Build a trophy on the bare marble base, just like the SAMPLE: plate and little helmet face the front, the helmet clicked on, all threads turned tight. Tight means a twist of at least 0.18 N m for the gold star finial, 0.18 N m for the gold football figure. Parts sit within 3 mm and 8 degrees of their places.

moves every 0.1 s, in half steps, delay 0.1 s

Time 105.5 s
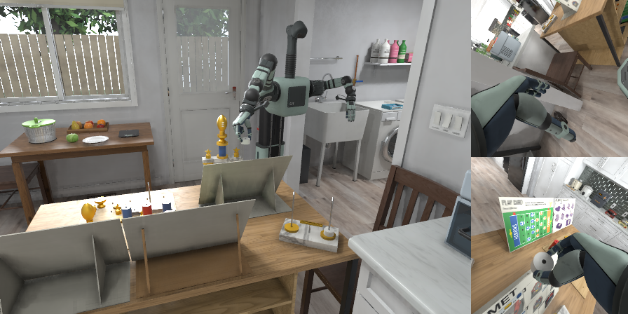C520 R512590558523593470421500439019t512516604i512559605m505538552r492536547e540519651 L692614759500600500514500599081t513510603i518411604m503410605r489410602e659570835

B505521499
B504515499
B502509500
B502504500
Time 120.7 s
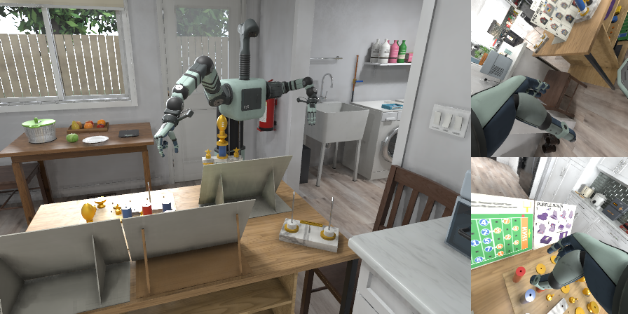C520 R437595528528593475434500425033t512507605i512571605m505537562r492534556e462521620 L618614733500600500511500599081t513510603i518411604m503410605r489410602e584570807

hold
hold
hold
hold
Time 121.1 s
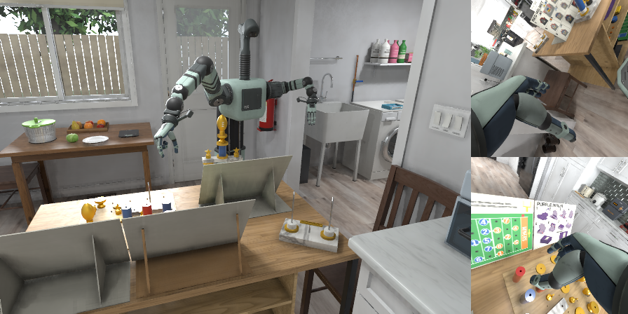C520 R436596528528593475433500425033t512507605i512571605m505537562r492534556e461521620 L618614733501600500511499599081t513510603i518411604m503410605r489410602e584570807

R492522533
R479550560
R474574567
R478586556
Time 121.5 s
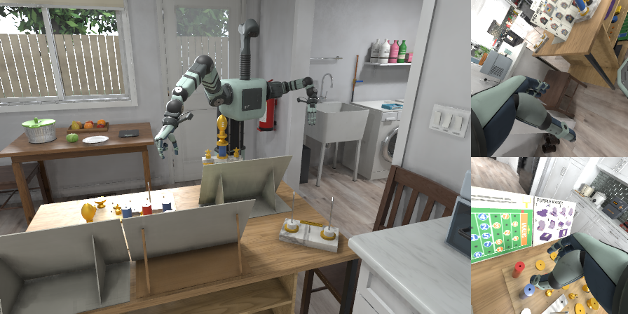C520 R434600534528593475434500425033t512507605i512571605m505537562r492534556e461520621 L618614733501600500511500599081t513510603i518411604m503410605r489410602e584570807

R482594549
R486598546
R487598542
R485598541
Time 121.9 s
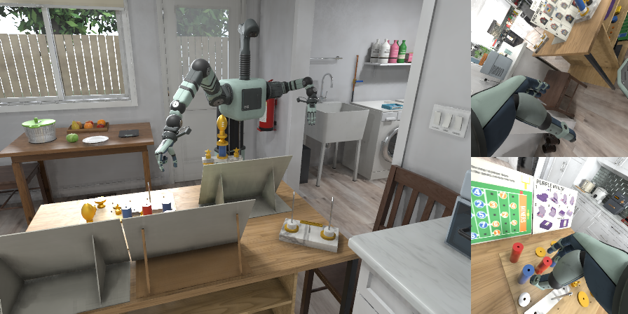C520 R431620544528593475434500425033t512507605i512571605m505537562r492534556e457526617 L618614733501600500511500599081t513510603i518411604m503410605r489410602e584570807

R485598539
R487598536
R488600532e482574477
R488600530
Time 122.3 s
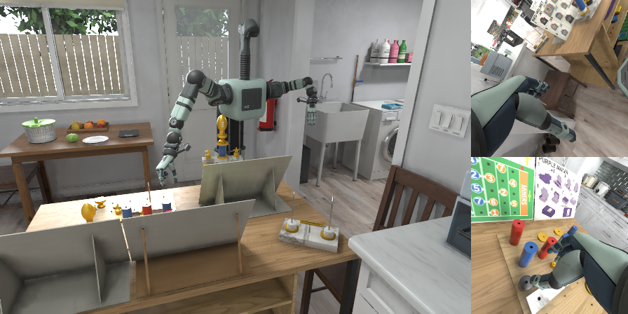C520 R428641552528593475434500425033t512507605i512571605m505537562r492534556e452538612 L618614733501600500511500599081t513510603i518411604m503410605r489410602e584570807

R490600531
R490592531
R491558520
R495520509
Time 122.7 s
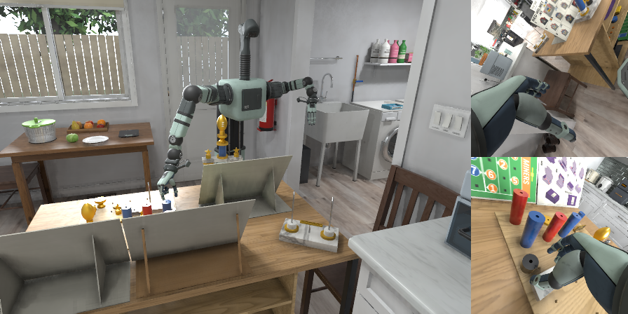C520 R426662558528593475433500425033t512507605i512571605m505537562r492534556e447555609 L618614733501600500511500599081t513510603i518411604m503410605r489410602e584570807

hold
hold
hold
hold
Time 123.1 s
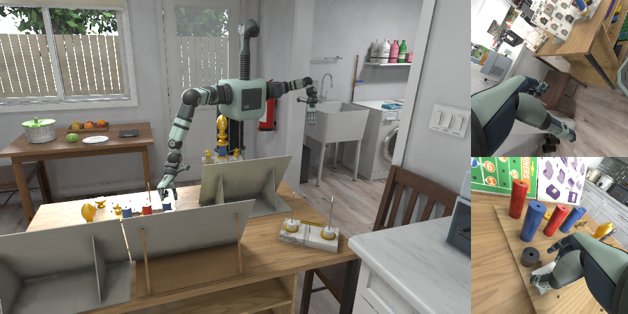C520 R426665558528593475433500425033t512507605i512571605m505537562r492534556e447558609 L618614733501600500511500599081t513510603i518411604m503410605r489410602e584570807

R502498501
hold
hold
hold
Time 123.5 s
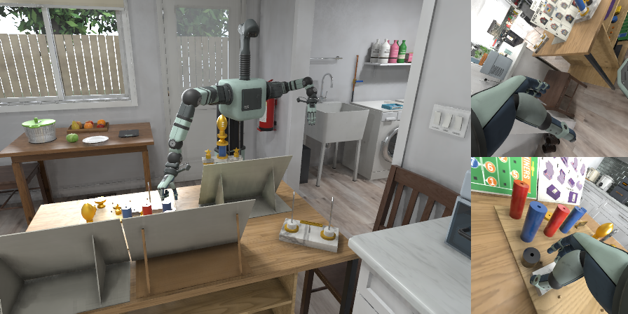C520 R426665558528593475433500425033t512507605i512571605m505537562r492534556e447557609 L618614733501600500511500599081t513510603i518411604m503410605r489410602e584570807

R505506485
R508516469
R508522467499500502500
R507524473t500502500i500499500
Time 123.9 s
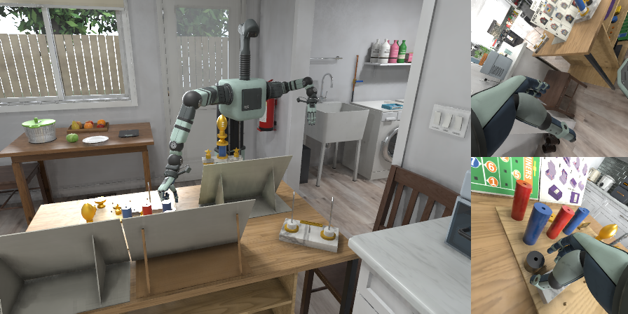C520 R427667554528593475433500425033t512507605i512571605m505537562r492534556e448560609 L618614733501600500511500599081t513510603i518411604m503410605r489410602e584570807

R505526485t500505500i500496500
R501524496
R499516502t500505500i500495500
R499506502t500504500i500495500
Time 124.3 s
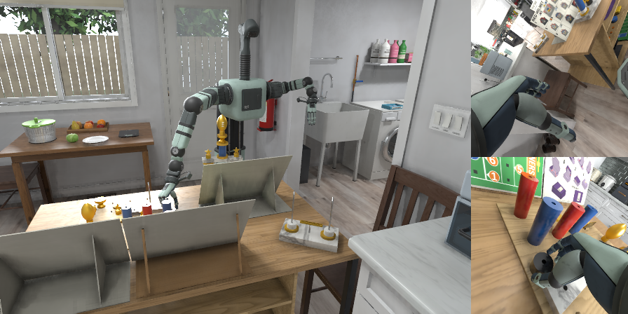C520 R428672551527593475433500425028t512511605i512568605m505537562r492534556e449566608 L618614733501600500511500599081t513510603i518411604m503410605r489410602e584570807

Rt500504500i500495500
R499500502t500504500i500494500
Rt500504500i500494500
Rt500504500i500494500
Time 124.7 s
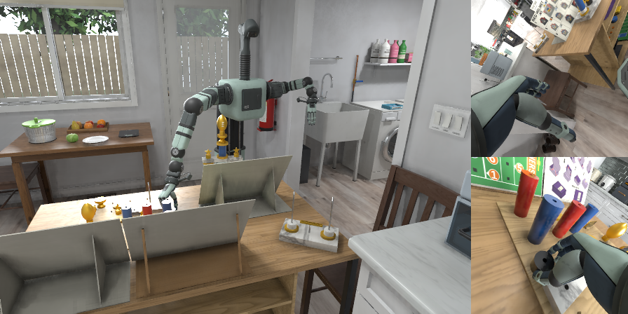C520 R428673551527593475433500425021t513516605i512562606m505537562r492534556e449567608 L618614733501600500511500599081t513510603i518411604m503410605r489410602e584570807

Rt500501500i500497500
Rt500506499i501493499m500500499r500500499
R499494502t501511498i502489497m500500497r500500497
R499470502t501512498i502488497
R501440503t501514497i501487497m500500497
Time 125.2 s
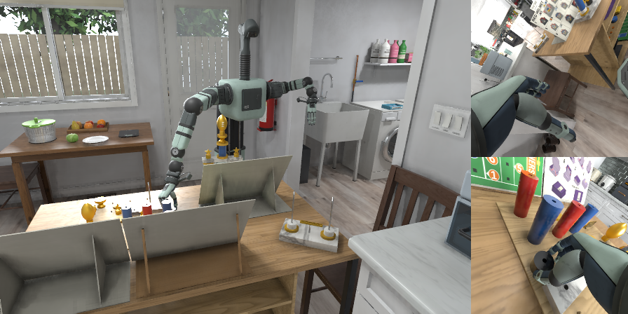C520 R428672551527593475433500425019t513516605i513560606m505537560r492534554e449567608 L618614733501600500511500599081t513510603i518411604m503410605r489410602e584570807

R502412501m500500497r500500498
R502394501r500500498
R504386495t501513498i502487497m500500497r500500498e519402514
R511388487
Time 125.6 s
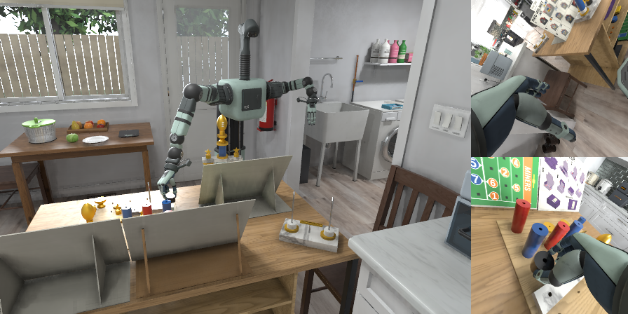C520 R428653551527593475433500425018t513517604i512560605m506537557r492534551e449551610 L618614733501600500511499599081t513510603i518411604m503410605r489410602e584570807

R525398468m500500498r500500498
R537408449m500500498r500500498
R546422433
R553434425
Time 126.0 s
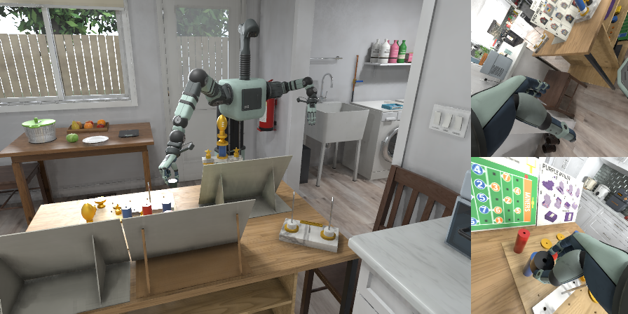C520 R434632543527593475433500425018t513517605i513560606m506537555r492534549e455535613 L618614733501600500511500599081t513510603i518411604m503410605r489410602e584570807

R557440419m500501498r500501499
R558442418
R560450416
R561462414
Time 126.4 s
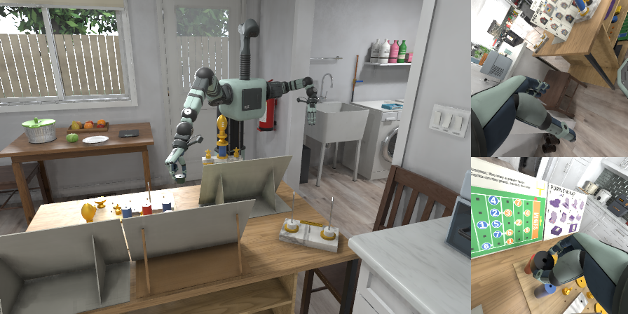C520 R446620526527593475433500425019t513517605i513560606m506538553r492534548e463533612 L618614733501600500511500599081t513510603i518411604m503410605r489410602e584570807

R561474412r500501499
R559486414
R539494443
R515498478
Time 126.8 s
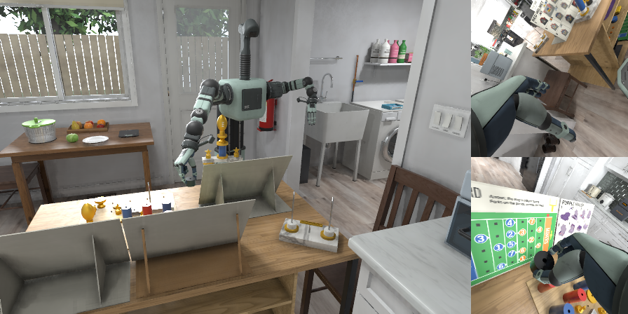C520 R459616508527593476433500426019t513517605i513560606m506538552r492535547e469546608 L618614733501600500511500599081t513510603i518411604m503410605r489410602e584570807

hold
hold
hold
R499498502498500499500
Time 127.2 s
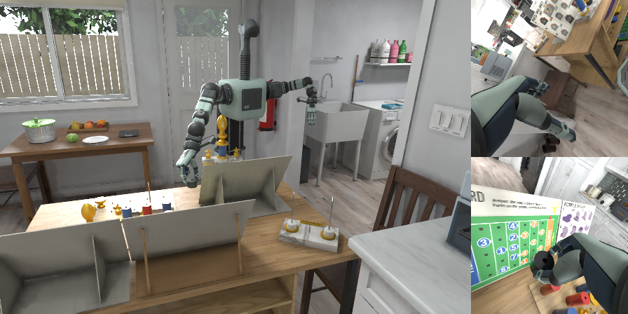C520 R460615507528593475433500426019t513517605i513560606m506538552r492536547e469550607 L618614733501600500511500599081t513510603i518411604m503410605r489410602e584570808

B500502500
B501508500
B503518501
B504530502
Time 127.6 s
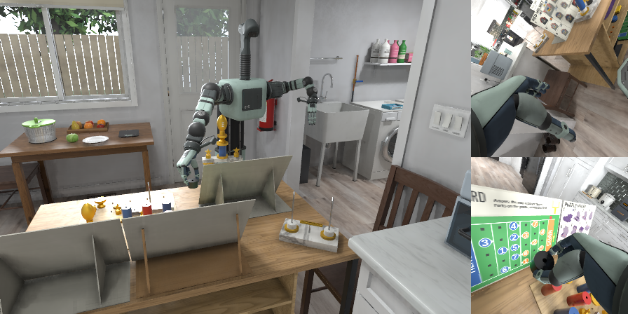C520 R461616507528593475433500426019t513517605i513560606m506538552r492536547e470550607 L619614733501600501511499599081t513510603i518411604m503410605r489410602e585570808

R508492507 B506540502
B507549502
B508556503
B508561503
